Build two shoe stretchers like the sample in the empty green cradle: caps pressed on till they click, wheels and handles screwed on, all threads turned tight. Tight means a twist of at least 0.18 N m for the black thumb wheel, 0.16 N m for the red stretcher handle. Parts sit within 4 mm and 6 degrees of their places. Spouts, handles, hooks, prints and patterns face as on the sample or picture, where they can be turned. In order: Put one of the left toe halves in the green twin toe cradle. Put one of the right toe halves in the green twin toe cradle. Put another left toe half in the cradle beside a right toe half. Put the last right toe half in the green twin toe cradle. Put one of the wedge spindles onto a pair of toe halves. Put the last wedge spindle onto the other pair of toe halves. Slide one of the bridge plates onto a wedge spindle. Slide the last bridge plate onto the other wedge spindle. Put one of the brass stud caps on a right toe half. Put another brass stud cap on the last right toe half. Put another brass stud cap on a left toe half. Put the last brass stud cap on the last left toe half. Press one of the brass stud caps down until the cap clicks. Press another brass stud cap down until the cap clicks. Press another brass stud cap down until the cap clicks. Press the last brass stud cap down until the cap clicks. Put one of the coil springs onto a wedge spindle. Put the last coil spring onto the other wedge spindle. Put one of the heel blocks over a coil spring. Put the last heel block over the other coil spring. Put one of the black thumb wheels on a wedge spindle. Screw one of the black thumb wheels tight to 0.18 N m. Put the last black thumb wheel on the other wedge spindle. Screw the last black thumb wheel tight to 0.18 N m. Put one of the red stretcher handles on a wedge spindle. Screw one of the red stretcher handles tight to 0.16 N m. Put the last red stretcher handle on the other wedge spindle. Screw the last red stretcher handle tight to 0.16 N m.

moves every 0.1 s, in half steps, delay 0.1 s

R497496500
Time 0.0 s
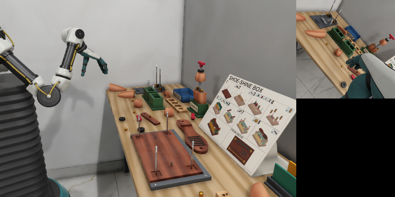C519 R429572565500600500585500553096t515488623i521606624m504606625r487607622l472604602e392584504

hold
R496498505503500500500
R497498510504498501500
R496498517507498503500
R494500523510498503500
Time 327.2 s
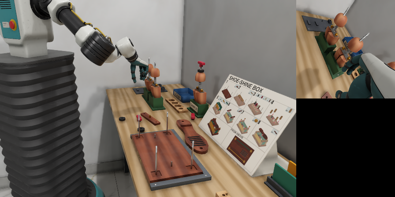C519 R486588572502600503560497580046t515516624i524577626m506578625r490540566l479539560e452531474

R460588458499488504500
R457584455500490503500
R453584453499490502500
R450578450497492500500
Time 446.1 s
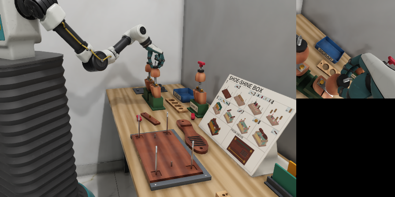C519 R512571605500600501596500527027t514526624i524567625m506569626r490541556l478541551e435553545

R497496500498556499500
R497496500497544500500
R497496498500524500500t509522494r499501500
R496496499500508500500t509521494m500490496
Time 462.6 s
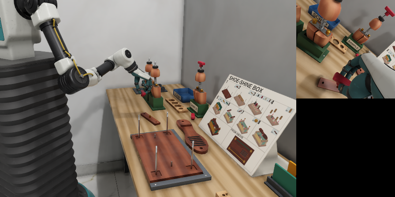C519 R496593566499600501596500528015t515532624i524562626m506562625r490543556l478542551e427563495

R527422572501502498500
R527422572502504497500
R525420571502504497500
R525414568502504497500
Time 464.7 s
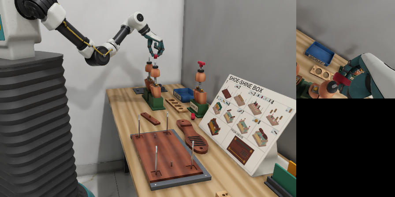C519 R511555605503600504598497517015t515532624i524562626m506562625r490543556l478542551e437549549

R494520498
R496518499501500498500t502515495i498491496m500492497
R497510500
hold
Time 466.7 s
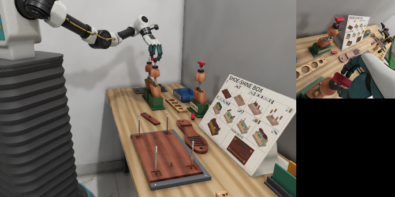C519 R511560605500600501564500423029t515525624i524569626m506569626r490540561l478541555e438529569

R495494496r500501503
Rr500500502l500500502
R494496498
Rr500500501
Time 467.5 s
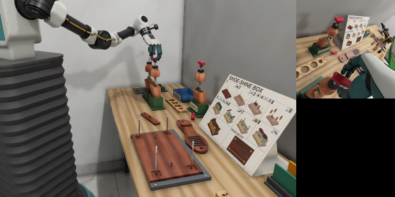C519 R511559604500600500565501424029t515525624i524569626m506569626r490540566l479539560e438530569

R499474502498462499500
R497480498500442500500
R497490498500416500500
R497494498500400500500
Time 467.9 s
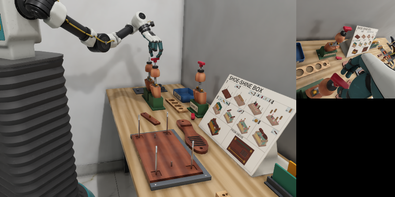C519 R511554605500600500587500451028t515525624i524569626m506568626r490540566l479539560e436539563

R497496498500394500500
R498496499500390500500
R497496500500390500500
R497496500502392501500
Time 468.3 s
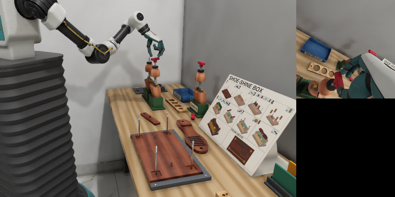C519 R511554604500600499596500527028t515525624i524569626m506568626r490540566l479539560e440547548

R497496500502392501500
R496496499502390501500
R496496499502390501500
R498494499502392501500
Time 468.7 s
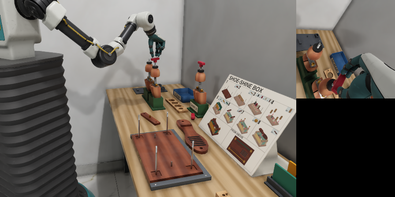C519 R511555605500600499555501583028t515525624i524569626m506568626r490540566l479539560e449545536

R498494499503394502500
R497496500503400502500
R497496500502414501500
R497494500500424500500
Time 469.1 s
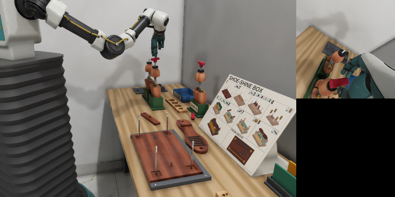C519 R511555605500600500474500596028t515525624i524569626m506568626r490540566l479539560e460530540

R497496498500432500500
R497500498500444500500
R496508499500460500500
R494514498500478500500
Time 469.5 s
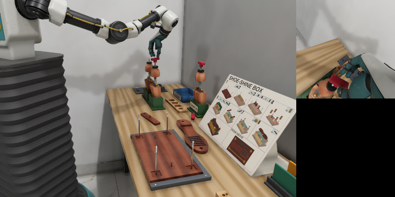C519 R512555605499600500434500575028t515525624i524569626m506568626r490540566l479539560e462514552

R494516498t500505500i500493500m500494500
R495510496
R495504496i500493499m500494499
R494500498501506498500t500504500i500493499m500494499
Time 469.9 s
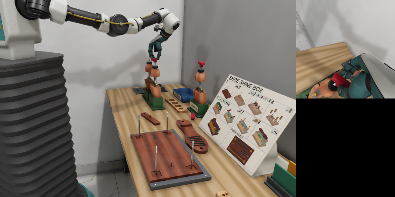C519 R511559605499600500429500570019t515529624i524563626m506563626r490540566l479539560e462512553

R496498499501512498500t500499500i500498500m500495500
R497498498498528499500t500502500i499499500m500500499
R497498498498544499500t501510497i499496498m500498498r500500499l500500499
R495498496500550500500t502518495i498492497m499494497r500500497l501500497
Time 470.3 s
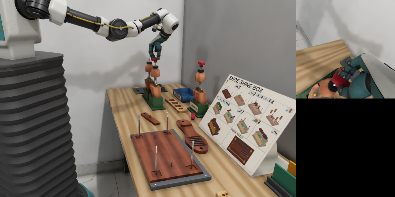C519 R512559605500600499440501580018t514528625i524561626m507561625r490540566l479539560e461523547

R495498496502552501500t503520493i498491497m499490496
R494496498500566500500t504519494r500500497l501500497
R496496499500586500500i499491497m500489496r500500497l500500498
R496498499500600500500i499490497l500500498
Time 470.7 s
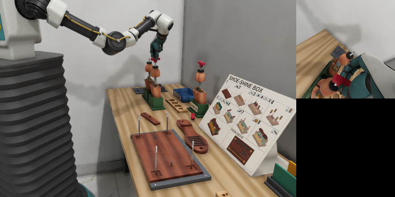C519 R511559605500600499482501598015t514531624i523560625m506562625r490540562l479540556e458537534

R496498499500604500500r500500497l500500498
R494498501500608500500
R496498499500610500500r500501497l500501498
R496498499499610502500
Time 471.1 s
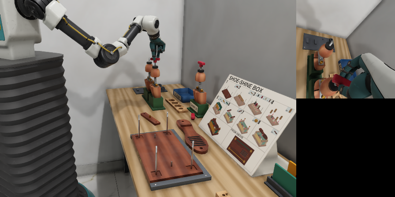C519 R511559605500600501556500583015t514531624i524559625m507561625r490540559l479540554e447548535

R497498500497610500500
R496498502497610500500r499501499l500501498
R494498501497610500500
R494498501497610500500
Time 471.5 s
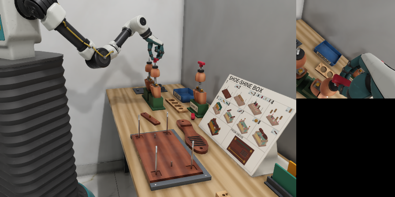C519 R512559604500600501599500517015t514530624i524559625m507561625r490541557l478541552e436548552

R494498501496608502500t504519494i498491497r500501499
R494498501496604502500
R494496501497596500500
R494496501499580502500t502514496i499494498m499493497
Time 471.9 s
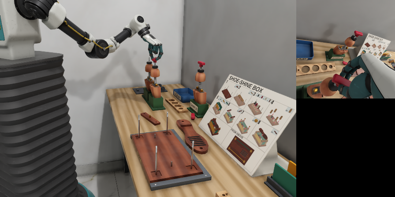C519 R512559604500600500582500443015t515530624i523559625m507561625r490542556l478541551e437534566

R494496501499546502500t501504499i500498499m500498499
R496496499500514500500t500499500i500501500m500501500
R496496499500500500500t500497500i500503500m500503500
Rt500495500i500506500m500506500r500500501l500500501
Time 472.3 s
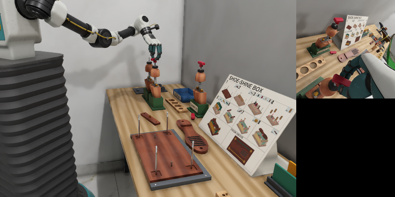C519 R511559605500600500563500422018t514529624i524561625m507563625r490542556l478541551e438528570

Rt501494500i500509500m500507500r500499502
Rt501497500i500506500m499504500r500498506l501498505
Rr500499504l500499503
R496494499500498500500t500502500i500499500m500499500l501499505
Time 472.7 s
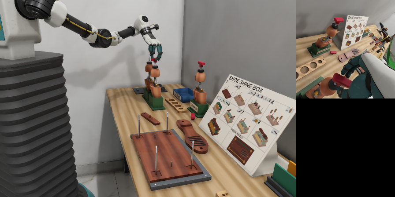C519 R511559605500600500563500422030t515524624i524569625m507569625r490541560l478540554e438528570

R496482499501492498500i500499500m500499500r500500502l500499504
R497474500501484498500t500501500l501499504
R498474499500468500500r500500502l500500502
R498480499500448500500r500500502
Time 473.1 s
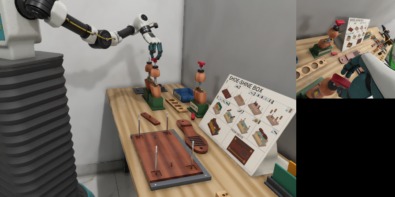C519 R511557605500600500568500426028t515525624i524568625m506568625r490540563l478539558e438529569

R498488499500420500500r500500502
R497494498500400500500r500500502
R497496498501392498500
R496496499501390498500
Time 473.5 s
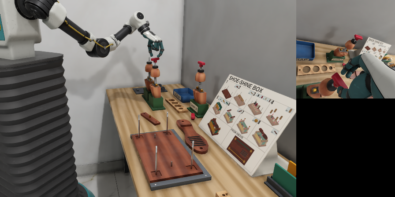C519 R511555605500600500598500482028t515525624i524568625m506568625r490540565l478539559e436544557

R497496500500388500500
R497494500500388500500
R497494500500388500500
R496496499502390501500
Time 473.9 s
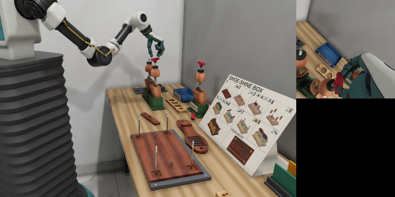C519 R511554605500600499580500560028t515525624i524568625m506568625r490541566l478539559e445547540

R496496499502390501500
R498496499502390501500
R498494499502392501500
R497494500503396502500
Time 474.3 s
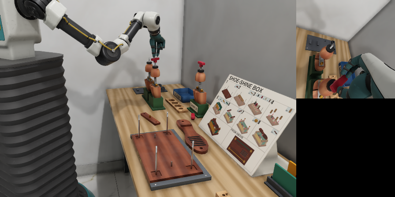C519 R511555605501600499512501599028t515525624i524568625m506568625r490541566l478539559e457537534

R497494500502410501500
R497494500500426500500
R498496499500432500500
R497500498500442500500
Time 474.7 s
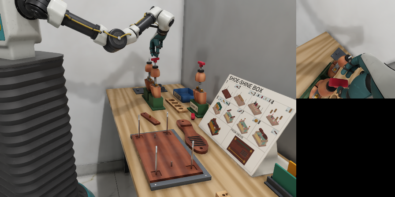C519 R512555605500600500451500587028t515525624i524568625m506568625r490541566l478539559e461522546

R496504499501454498500
R494510498501472498500
R494516498500488500500t500502500i500497500m500497500
R495516496t500504500i500495500m500495500
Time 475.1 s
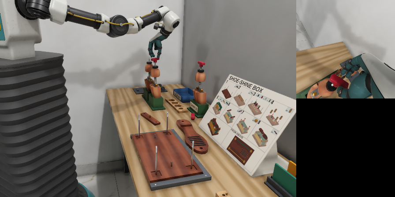C519 R512556605500600501428500570028t515525624i524568625m506568625r490541566l478539559e462512553

R495508496t500504500i500495500m500495500
R494500498501502498500t500504500i500495500m500495500
R494496498500506500500t500504500i500495500m500495500
R497496498498520499500t500499500i500494500m500495500
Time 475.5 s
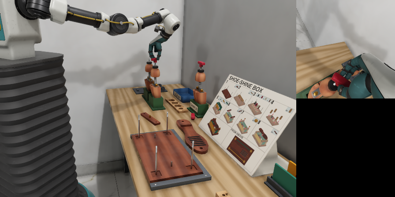C519 R512559605500600501428500570018t515529624i524562626m506562626r490541566l478539559e462512553

R497496498498536499500t500505499i500497499m500498499
R495498496500542500500t501514496i499495498m500495497r500500498l501500498
R495498496502546501500t503522493i498494497m499492495r500500497
R494496498500548500500i498493497m499490495l501500497
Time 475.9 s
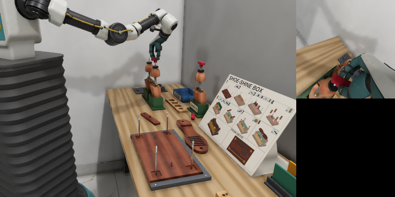C519 R512559605500600500448500585016t514530624i524560625m507562626r490541565l479539558e461526544

R494496498500564500500i499491497m499488495r500500497
R496496499500584500500t504519494r500500497l501500498
R496496499500598500500i499491497l500500498
R494496501500604500500r500500497l500500498
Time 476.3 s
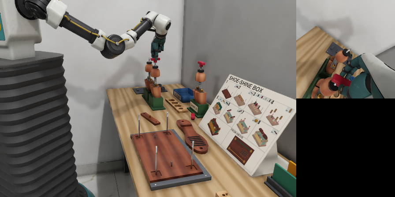C519 R512559605500600500498500600015t514531624i524560625m506562625r490540561l479539555e456540533

R494498501500606500500
R496498502500610500500t504520493r500501497l500501498
R496496502500610500500
R496496502499612502500
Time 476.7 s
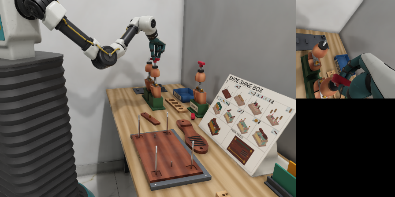C519 R512559605500600501570499571015t515531624i524560625m506561625r490541558l479540553e444549539

R497498500497610500500r500501499l500501499
R496498499497610500500
R494496501497612500500
R496496502497614500500r499501499l500501499
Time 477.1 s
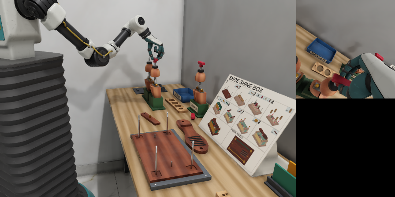C519 R512559605500600501600500509015t515531624i524560625m506561625r490542557l478541552e436548551

R496496502497606500500
R494496501499594502500
R494496501499584502500t503516495i498493497m499491496
R496496499499554502500t501506499i499497499m500497499
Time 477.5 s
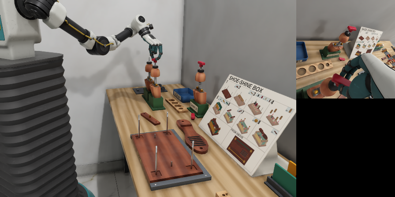C519 R512559605500600501573500431015t515531624i524560625m506561625r490542556l478542551e438530569

Rt500499500i500501500m500501500
Rt500497500i501503500m500503500
R496496499500498500500t500496500i501505500m500505500
Rt500494500i500508500m500507500r500500502l501498503
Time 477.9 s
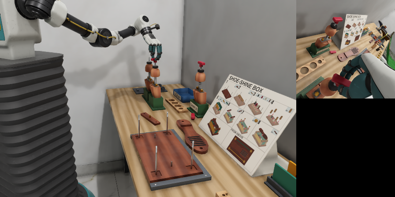C519 R512559605500600500561500421020t515528624i524562625m506564625r490542556l478542551e439527570

Rt500497500i500506500m500504500r500498506l500499503
Rr500499504l500499503
Ri499500500l501497504
R497486500500494500500i500499500r501498503l501498504
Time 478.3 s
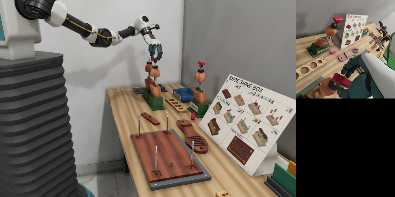C519 R512559605500600500561500421029t515525624i524569625m506569625r490541561l478541554e438527570

R497474500500488500500i500499500r501498504
R497472500498472499500r500499503
R498478499498452499500r500500502l500500502
R496488499500424500500
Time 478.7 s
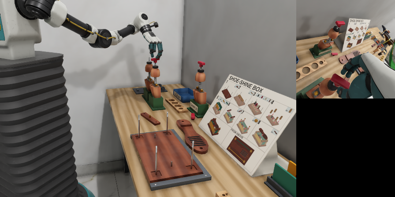C519 R512555605500600500573500431029t515525624i524568625m506569625r490539564l479539558e437532568

R497494498502404501500r500501501
R497496498500392500500r500501501
R498496499500390500500
R497496500500390500500
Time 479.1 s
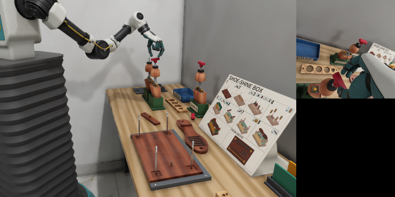C519 R512555605500600500600500495029t515525624i524568625m506569625r490540566l478539559e437545555

R497496500501388498500
R496496499503390500500
R496496499502390501500
R497494498502390501500
